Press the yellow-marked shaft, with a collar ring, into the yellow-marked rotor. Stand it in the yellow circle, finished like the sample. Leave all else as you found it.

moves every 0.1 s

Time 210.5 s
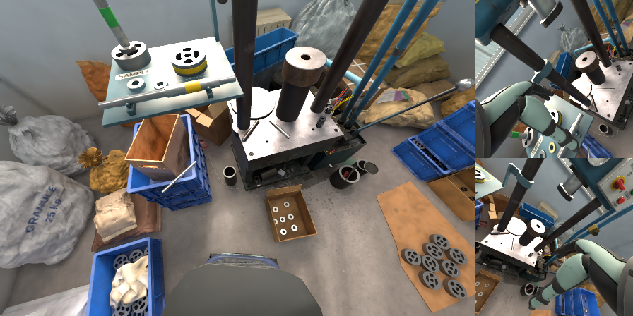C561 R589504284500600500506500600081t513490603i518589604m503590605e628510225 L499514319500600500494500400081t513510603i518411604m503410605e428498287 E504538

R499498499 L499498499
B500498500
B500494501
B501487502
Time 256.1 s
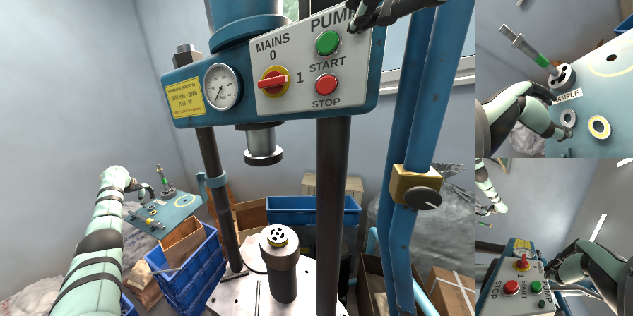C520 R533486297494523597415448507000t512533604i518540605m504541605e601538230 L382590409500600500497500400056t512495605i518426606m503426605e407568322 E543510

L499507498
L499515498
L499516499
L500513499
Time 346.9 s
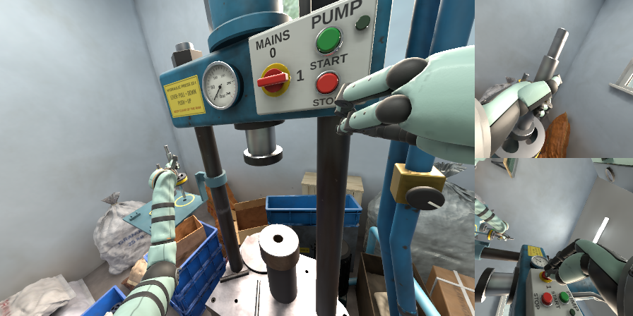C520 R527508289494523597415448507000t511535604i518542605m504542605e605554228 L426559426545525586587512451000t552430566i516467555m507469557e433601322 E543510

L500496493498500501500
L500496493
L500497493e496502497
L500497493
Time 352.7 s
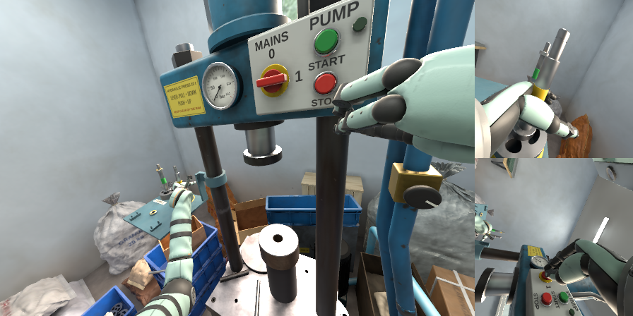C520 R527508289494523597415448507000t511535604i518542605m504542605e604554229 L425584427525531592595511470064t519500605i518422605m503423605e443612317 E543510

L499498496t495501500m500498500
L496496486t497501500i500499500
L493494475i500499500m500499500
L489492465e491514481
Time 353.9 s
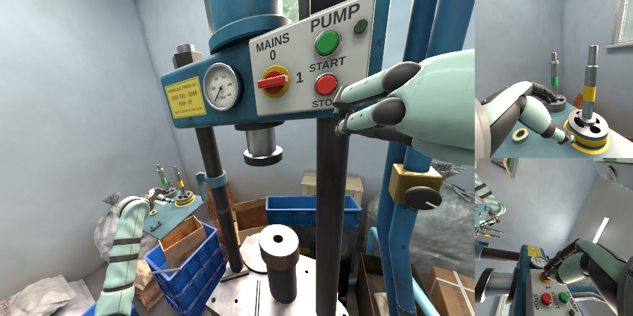C520 R527508290494523597415448507000t511535604i518542605m504542605e605554229 L408584403539565565566529431068t513501605i518421606m503421605e407609299 E543510

L482500495485524521500
L482500496486523521500
L482501496486523521500
L483501496485523521500
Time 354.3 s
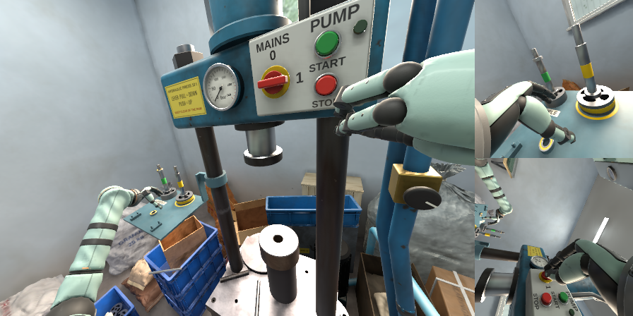C520 R527508290494523597415448507000t511535604i518542605m504542605e605554229 L400587401532589534527526407068t513501605i518421606m503421605e394591300 E543510

L484501495485522521500
L484501495486522520500
L486501496487520519500
L489501496490515515500
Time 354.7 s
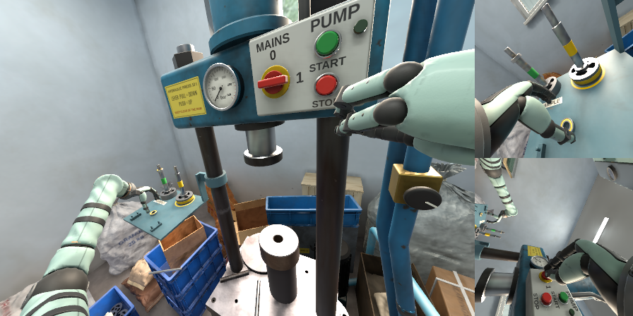C520 R527508290494523597415448507000t511535604i518542605m504542605e605554229 L392589398509599506490507401068t513501605i518421606m503421605e393576307 E543510

L493500497494510510500
L497498498497505505500
hold
L500498498
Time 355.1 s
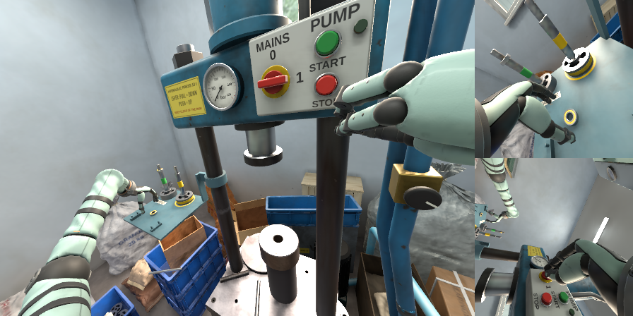C520 R527508290494523597415448507000t511535604i518542605m504542605e605554229 L390589398500600500480500402068t513501605i518421606m503421605e394572309 E543510

hold
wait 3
L500499499
L500500499
hold
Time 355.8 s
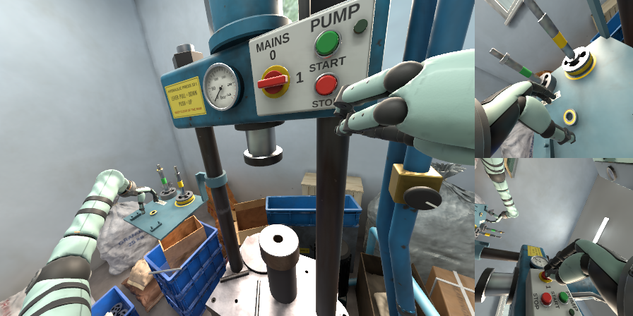C520 R527508290494523597415448507000t511535604i518542605m504542605e605554229 L390590398500600500480500402068t513501605i518421606m503421605e394572309 E543510

hold
hold
L501506498
L502515498
L501517498
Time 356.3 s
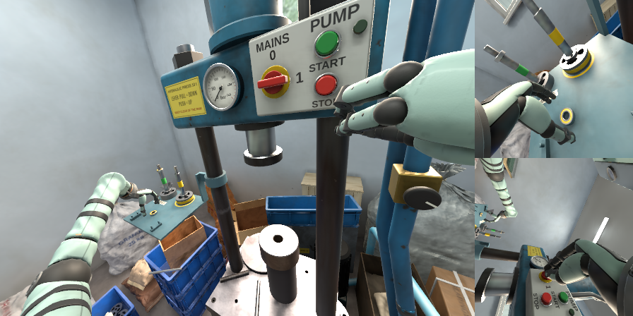C520 R527508290494523597415448507000t511535604i518542605m504542605e605554229 L390593398500600500480500402068t513501605i518421606m503421605e394575308 E543510

L500513498
L500507498
hold
L501498498
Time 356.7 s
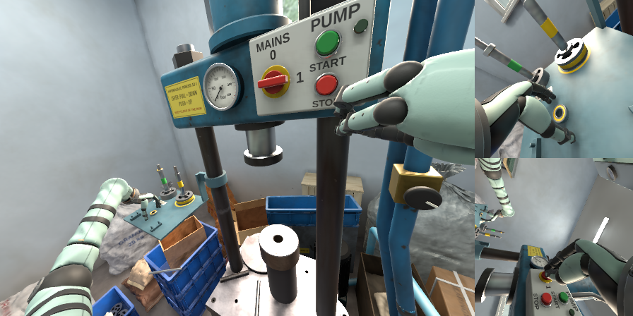C520 R527508290494523597415448507000t511535604i518542605m504542605e605554229 L390598398500600500480500402068t513501605i518421606m503421605e394577307 E543510

hold
Lt500498500i500502500m500503500
Lt500493500i500508500m500509500
Lt500489500i500511500m500512500
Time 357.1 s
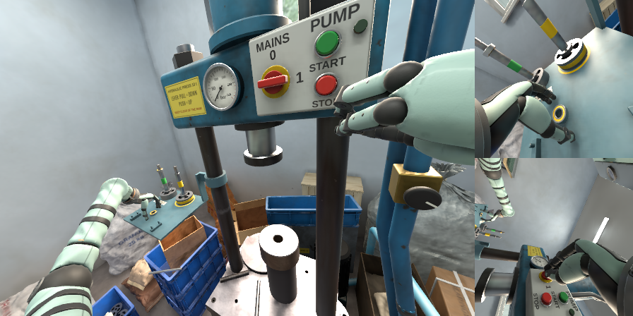C520 R527508290494523597415448507000t511535604i518542605m504542605e605554229 L391598398500600500480500402062t513499605i518424606m503424605e394577307 E543510

Lt500490500i500511500m500512500
Lt500490500i500511500m500512500
Lt500490500i500512500m500512500
Lt500490500i500511500m500505500
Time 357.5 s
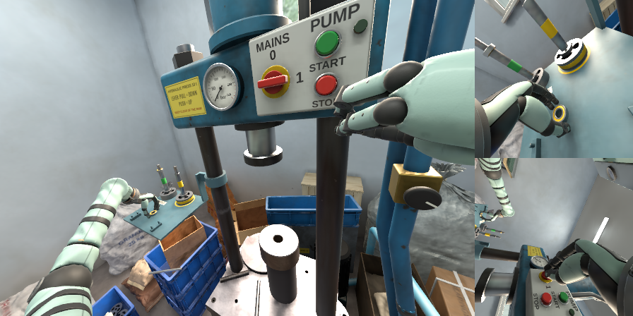C520 R527508290494523597415448507000t511535604i518542605m504542605e605554229 L391598398500600500480500402034t513486605i518439606m503440605e394577307 E543510

Lt500490500i500506500m500505500
Lt500496499i500504499m500503499
Lt501486496i499511496m500506498
Lt502476492i499517494m500509497
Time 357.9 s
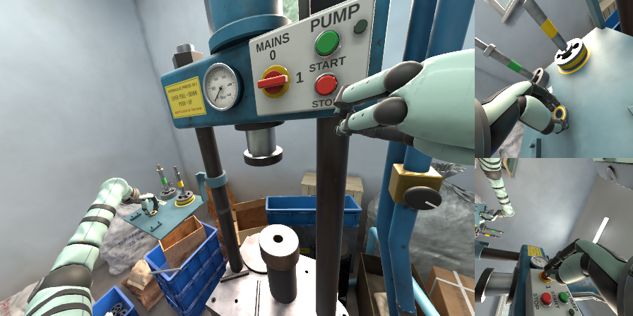C520 R527508290494523597415448507000t511535604i518542605m504542605e605554229 L391598398500600500480500402025t513482605i518444605m503444605e394577307 E543510

Lt503474491i499517494
Lt503473490i499519493m501510496
Lt502476491i499518494m501510497
Lt502477492i500517494
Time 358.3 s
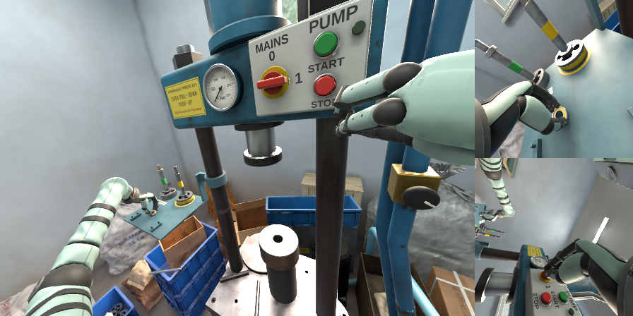C520 R527508290494523597415448507000t511535604i518542605m504542605e604554229 L391597398500600500480500402018t513477604i517447605m503446604e394577308 E543510

L500499499t502480493i500515495m500508498
Lt502479493
Li499513495
Lt503479493
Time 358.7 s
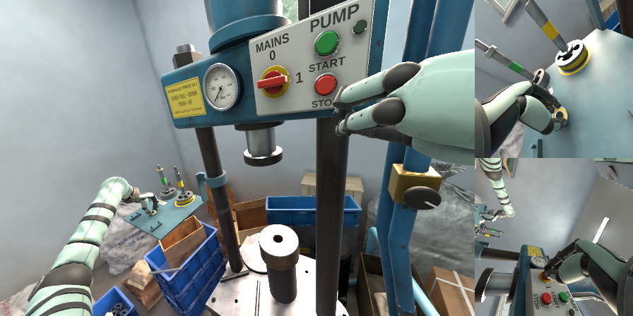C520 R527508290494523597415448507000t511535604i518542605m504542605e604554229 L391597398500600500480500402018t512478604i518448605m503447605e394577308 E543510

L500498499
hold
hold
hold
Li498512496m501506498
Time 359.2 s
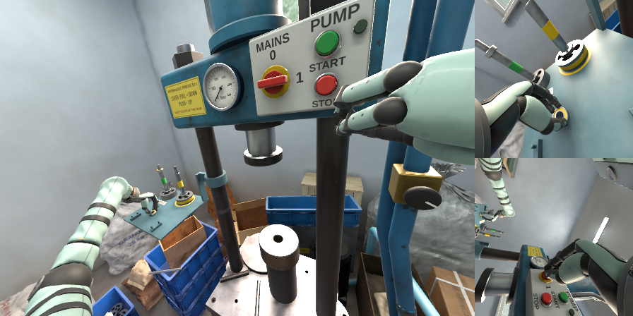C520 R527508290494523597415448507000t511535604i518542605m504542605e605554229 L391597398500600500480500402018t512478604i519448605m503447605e394577308 E543510

Lt502490497i499506498m500503499
Lt500501500i501500500m499500500
Li501499500m500499500
Lt500502500i500498500m500498500
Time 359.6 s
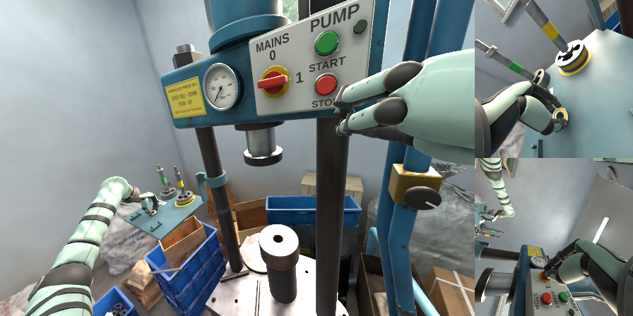C520 R527508290494523597415448507000t511535604i518542605m504542605e605554229 L391597398500600500480500402021t512480604i519447605m503446605e394577308 E543510

Lt500502500i500498500m500497500
Lt500504500i500497500m500496500
Lt500509500i500490500m500490500
Lt500511500i499490500m501491500
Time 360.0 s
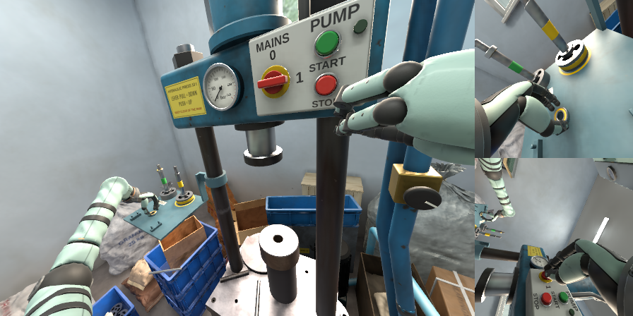C520 R527508290494523597415448507000t511535604i518542605m504542605e605554229 L391597398500600500480500402033t512485604i519440605m503439605e394577308 E543510

Lt500507500i499492500m501493500
Lt500501500
hold
Lt500498500
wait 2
L500498498
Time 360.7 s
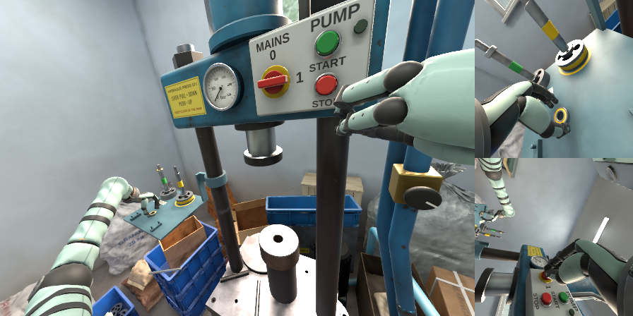C520 R527508290494523597415448507000t511535604i518542605m504542605e605554229 L391597398500600500480500402041t512488604i518435605m504434605e394577307 E543510

L498501497
L497503496
L498502497
L499501498
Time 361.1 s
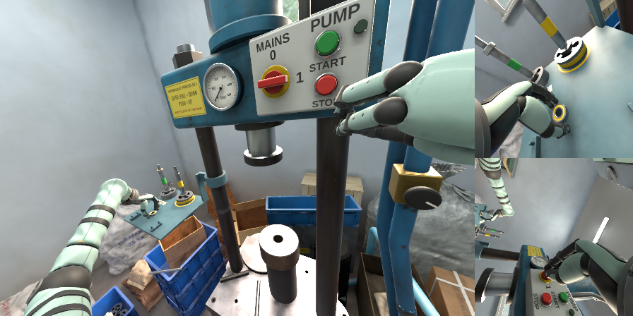C520 R527508290494523597415448507000t511535604i518542605m504542605e605554229 L390598397500600500480500402041t512488604i518435605m504434605e394578307 E543510

L500500498
L500500498
L500501498
hold
L500498499500500500500i500499501m500500501
Lt500500501
hold
L500499498
hold
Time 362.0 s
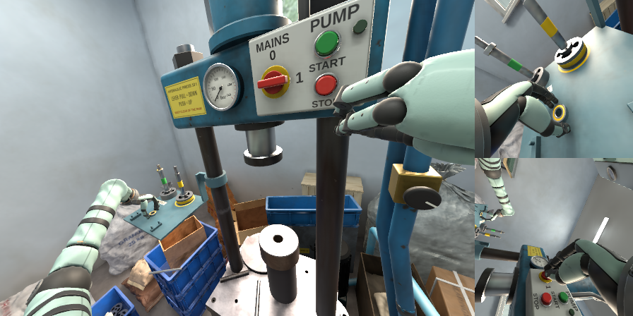C520 R527508290494523597415448507000t511535604i518542605m504542605e605554229 L390598397500600500480500402041t512488605i518434606m504434606e394578307 E543510

hold
Lt500499500i500503500m500502500
Lt500493500i500508500m500507500
Lt500488500i500512500m500512500
Lt501491498i500507498m500503499
Lt502479494i499514496m500507497
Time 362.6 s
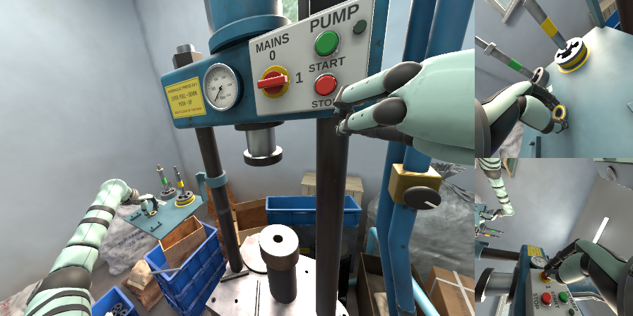C520 R527508290494523597415448507000t511535604i518542605m504542605e604554229 L390598397500600500480500402027t512481605i518441606m504442606e394578307 E543510

Lt503473490i499518494m500509496
L500498499t502480494i499514496m500507498
Lt502478493i500516495m500508498
Lt501482495i500513497m501506499
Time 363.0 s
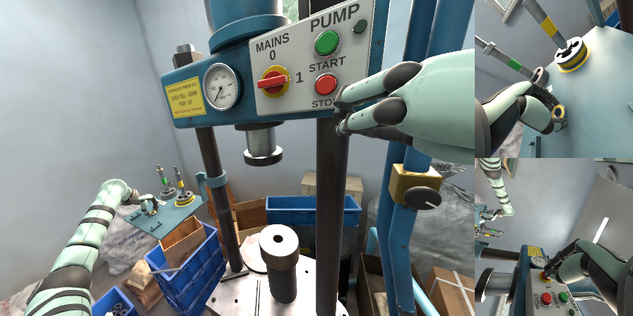C520 R527508290494523597415448507000t511535604i518542605m504542605e605554229 L390598397500600500480500402024t513479604i518442605m503442605e394578307 E543510

Lm501506498
hold
Li499513496
hold
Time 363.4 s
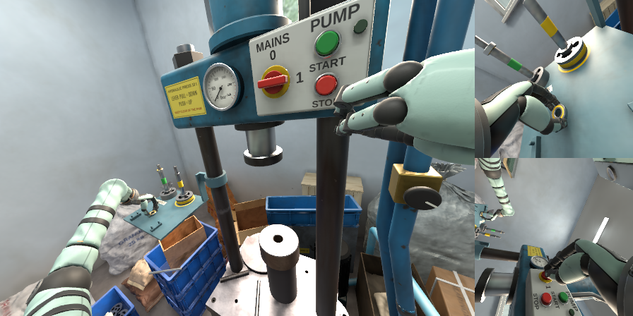C520 R527508290494523597415448507000t511535604i518542605m504542605e605554229 L390598397500600500480500402024t512479604i518442605m504442605e394578307 E543510

hold
L500486498
L501471499500499500500
L504457501500496500500
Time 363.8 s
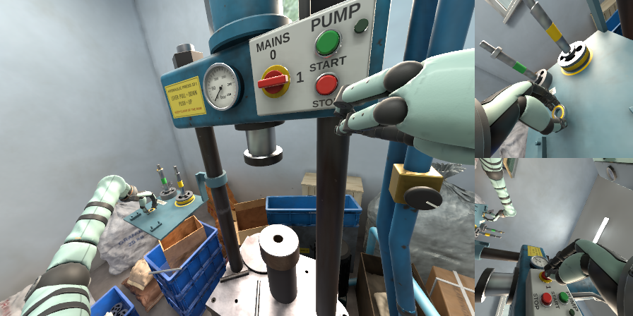C520 R527508290494523597415448507000t511535604i518542605m504542605e605554229 L390593397500600500481500402024t512479604i518443605m504442605e394575307 E543510

L507448502500493500500
L512444505500490500500t503481494
L516444509500486500500
L519445510500483500500t503478493i499514496m500507498
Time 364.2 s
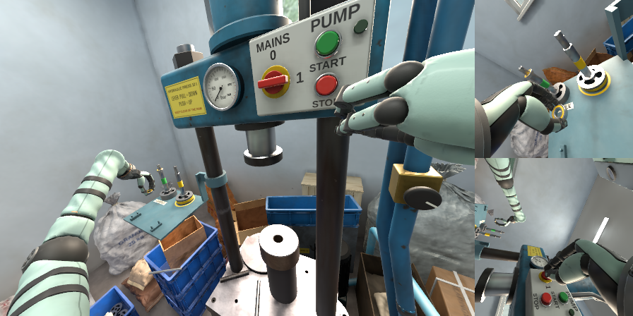C520 R527508290494523597415448507000t511535604i518542605m504542605e605554229 L395570401501600499496500400024t512479604i518443605m504442605e396559313 E543510

L520447511500483501500t503475492i499516495m500508498
L522457512500485501500t504473490i498518494m500509497
L523469512501487500500t503476492i498516495m500508497
L524482513501489500500t503474490i499517494m500509497
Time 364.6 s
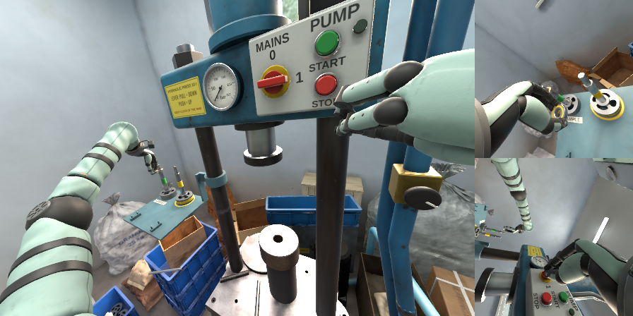C520 R527508289494523597415448507000t511535604i518542605m504542605e604554229 L404552407500600499520499402024t513479604i517442605m503442605e406537317 E543510

L525491514501490500500
L525496515501491500500t503475491
L526499515500492500500t503476492m501508497
L523502513500495500500t502477492i499516495
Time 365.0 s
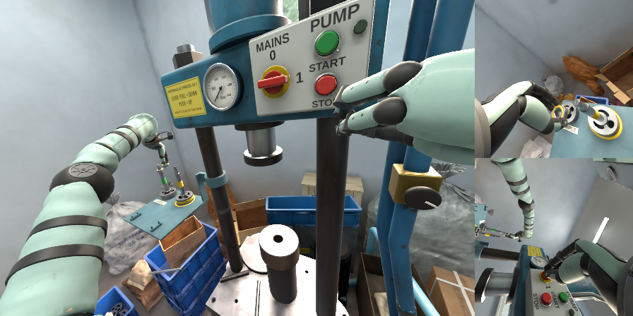C520 R527508290494523597415448507000t511535604i518542605m504542605e604554229 L415549414500600499534499406024t513479604i518443605m503442605e425525321 E543510

L517503509t502480494i499513496m500507498
L509501503501500499500t501485496i499510497m500505498
hold
Lt501485496
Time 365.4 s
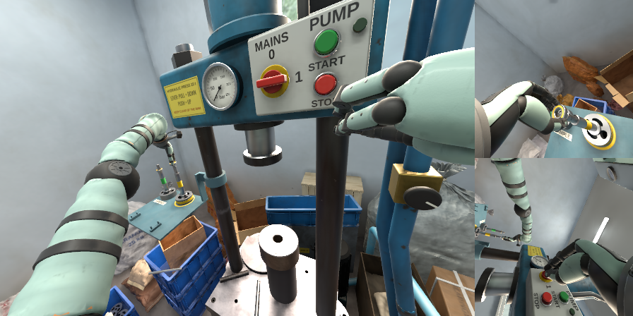C520 R527508289494523597415448507000t511535604i518542605m504542605e604554229 L420551417500600499535499406024t513479604i518442605m503442605e432527324 E543510

hold
Lt502482495i499511497
Lt502481494i499512496m500506498
hold
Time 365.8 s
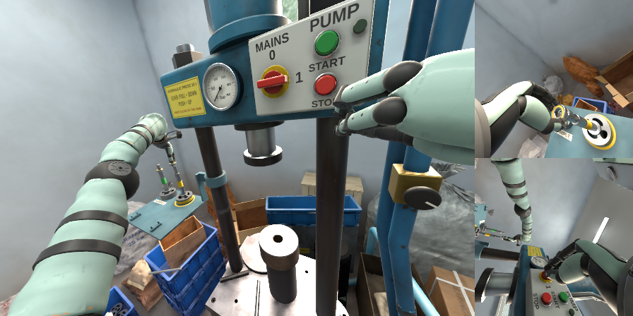C520 R527508289494523597415448507000t511535604i518542605m504542605e604554229 L420551417500600500535499406024t513479604i518443605m503442605e432527324 E543510

hold
L501498496
L502499496
L502500496
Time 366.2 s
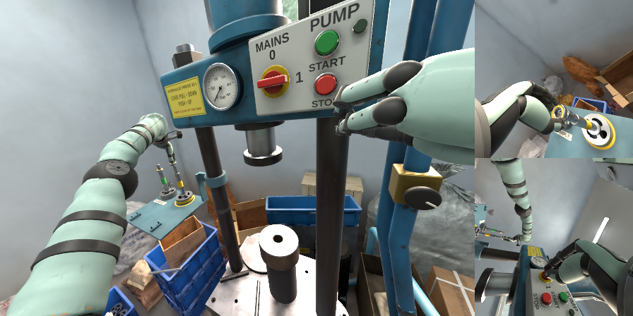C520 R527508289494523597415448507000t511535604i518542605m504542605e604554229 L420551417501600500535499406024t513479604i518442605m503442605e431526324 E543510

L502500495
L502500495
L502500496
hold
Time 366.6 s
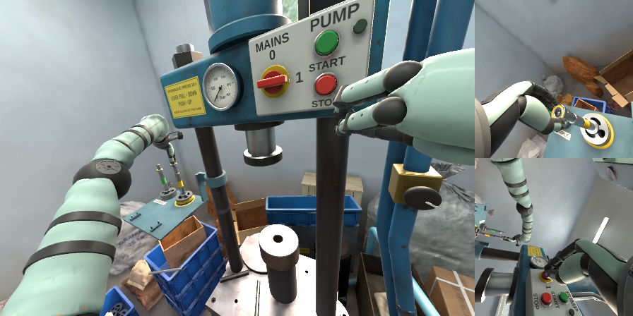C520 R527508289494523597415448507000t511535604i518542605m504542605e604554229 L421552417500600500535499406024t513479604i518442605m503442605e429525323 E543510

hold
hold
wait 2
L500498495
Lt501481494m501506498
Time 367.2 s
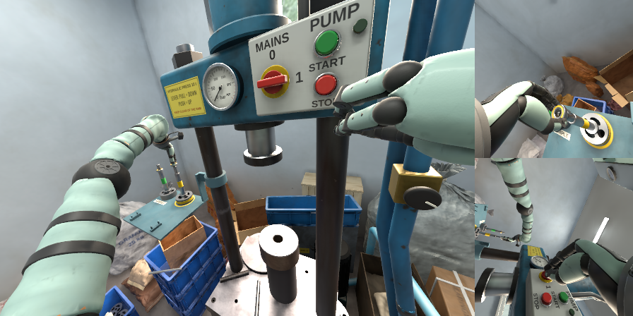C520 R527508289494523597415448507000t511535604i518542605m504542605e604554229 L421552416500600500535499406024t513479604i518442605m503442605e428525322 E543510

hold
hold
hold
hold
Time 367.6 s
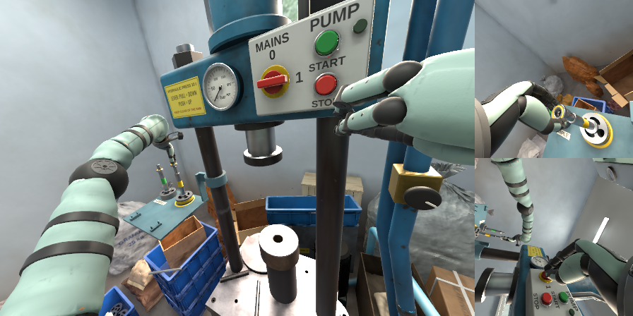C520 R527508289494523597415448507000t511535604i518542605m504542605e604554229 L421552416500600500535499406024t512479604i518442605m504442605e428525322 E543510

hold
L501499497
L501502497
L500503497
L500503496
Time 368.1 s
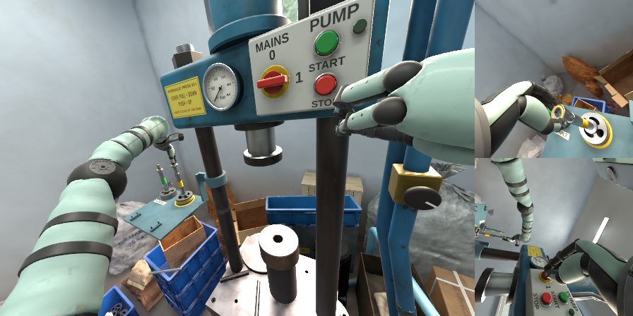C520 R527508289494523597415448507000t511535604i518542605m504542605e604554229 L421553416500600500535500406024t512479604i518443605m504442605e427525322 E543510

L500503497t501480494i499513497m500507498
L500498498t502476492i499515496m500508498
hold
Li499516495
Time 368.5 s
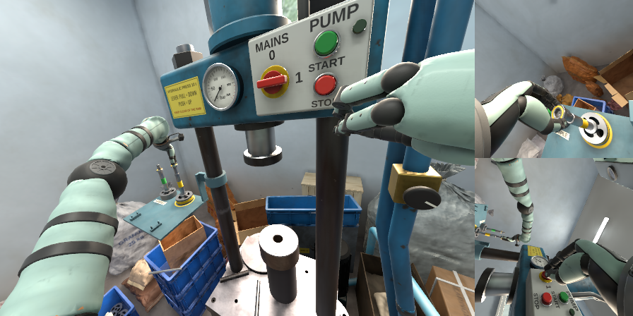C520 R527508290494523597415448507000t511535604i518542605m504542605e604554229 L421553416500600500535499406024t512479604i518443605m503442605e427525322 E543510

Lm501509497
hold
hold
L500494496t502481495i500512497m500506498
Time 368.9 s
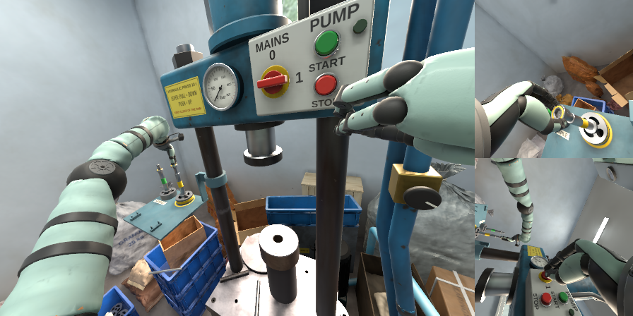C520 R527508289494523597415448507000t511535604i518542605m504542605e604554229 L421553416500600500535499406024t512479604i518443605m504442605e427525322 E543510

L500492497t502482495i500511497
L501494497
Li499511497
Lt502483495
Lt502482495
